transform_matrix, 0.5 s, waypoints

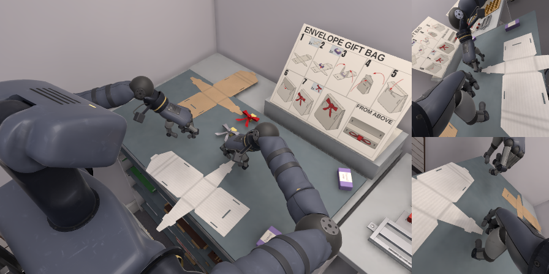R 534 75 835, -1 -1 -100, 4 100 -1, 20, tips 16 22 106, 17 71 108, 6 43 74, -10 40 66, -21 39 60. L 457 236 914, 1 0 -100, -54 84 -1, 19, tips 16 -23 107, 17 -71 108, 6 -44 74, -10 -40 66, -21 -39 60. Base. Camera 32 -340 1652, 47 51 -72, 68 -73 -7
right matrix: -0.999 0.044 -0.010 0.534 0.044 0.999 -0.006 0.075 0.010 -0.006 -1.000 0.835; gripper: 0.020; thumb: 0.016 0.022 0.106; index: 0.017 0.071 0.108; middle: 0.006 0.043 0.074; ring: -0.010 0.040 0.066; little: -0.021 0.039 0.060
left matrix: -0.839 -0.544 0.012 0.457 -0.544 0.839 -0.002 0.236 -0.009 -0.008 -1.000 0.914; gripper: 0.019; thumb: 0.016 -0.023 0.107; index: 0.017 -0.071 0.108; middle: 0.006 -0.044 0.074; ring: -0.010 -0.040 0.066; little: -0.021 -0.039 0.060
base: 0.000 0.000 0.000

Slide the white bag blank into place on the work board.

right matrix: -1.000 0.019 -0.002 0.541 0.019 1.000 0.000 0.099 0.002 0.000 -1.000 0.830; index: 0.016 0.071 0.108; little: -0.021 0.039 0.059
left matrix: -0.817 -0.577 0.003 0.462 -0.577 0.817 0.000 0.261 -0.003 -0.002 -1.000 0.917; gripper: 0.020; thumb: 0.017 -0.022 0.106; index: 0.016 -0.071 0.107; middle: 0.006 -0.044 0.075
